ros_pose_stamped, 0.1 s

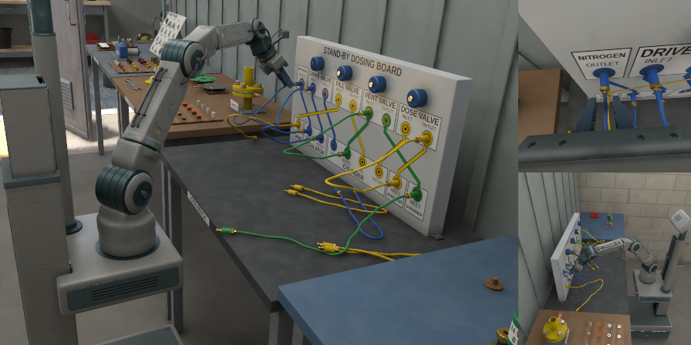R 703 310 249, 64 -3 -77, -4 -100 0, 25. Base. Camera -189 -1175 604, 44 82 -37, 89 -46 4
pose: {position: {x: 0.7025, y: 0.3096, z: 0.2494}, orientation: {x: 0.941, y: -0.017, z: 0.338, w: 0.008}}
gripper: {position: 0.0249}
base: {forward: 0.0000, left: 0.0000, turn_left: 0.000}

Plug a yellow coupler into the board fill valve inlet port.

pose: {position: {x: 0.6746, y: 0.3234, z: 0.2654}, orientation: {x: 0.944, y: 0.028, z: 0.329, w: -0.010}}
gripper: {position: 0.0279}
